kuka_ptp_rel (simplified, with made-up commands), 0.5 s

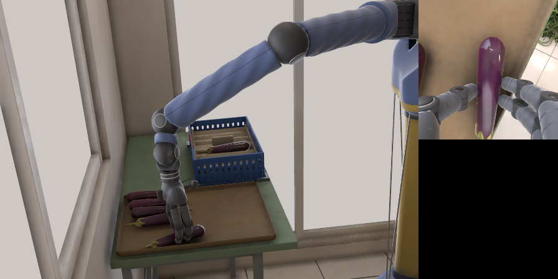R joints 96 28 130 59 60 19 137, 749 -843 888, 10 10 -99, 74 66 14, 33, tips 0 -28 176, 15 29 178, -15 27 178. Torso joints 820. Base. Camera 2005 -266 1765, -87 -31 -38, -31 95 -7

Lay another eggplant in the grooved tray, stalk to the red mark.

PTP_REL {A1 3.13, A2 -1.84, A3 -2.83, A4 4.35, A5 0.07, A6 -0.77, A7 -1.73}
GRIP(15.9)
SET_thumb({thumb_x 0.0, thumb_y 0.9, thumb_z -0.2})
SET_middle({middle_x 0.0, middle_y -1.0, middle_z 0.0})
